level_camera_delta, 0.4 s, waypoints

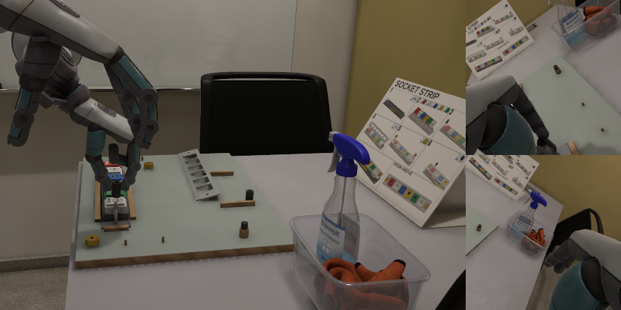R -174 172 599, 0 100 0, 97 0 24, 119, tips 21 -14 152, 30 130 154, 6 130 155. L -213 376 953, 1 100 0, -97 1 -23, 2, tips 21 -42 153, 24 -74 154, 9 -56 79. Base. Camera 487, 1 31 95, 100 -5 0

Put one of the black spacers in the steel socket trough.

R501500500t500500500i500500500m500500500 L500504500499499501498t502489497i502510497m500499500 B500500500
